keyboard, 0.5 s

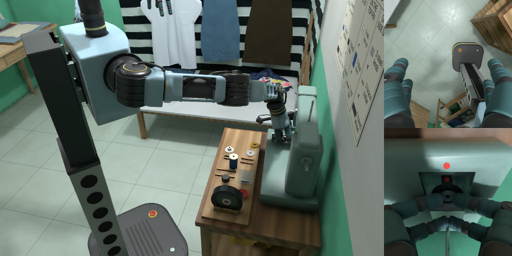R 335 778 947, 33 94 -10, 26 1 96, 10, tips 19 -13 109, 19 13 109, -19 6 109, -19 -6 109. L -154 344 1309, 0 100 0, 48 0 -88, 112, tips 19 66 131, 19 -66 131, -19 -66 131, -19 66 131. Base. Camera 819, -3 59 80, 100 5 0

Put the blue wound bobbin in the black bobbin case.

R> r1 z8 thumb 0 -6 1 index 0 7 1 middle 0 7 2 ring 0 -7 2
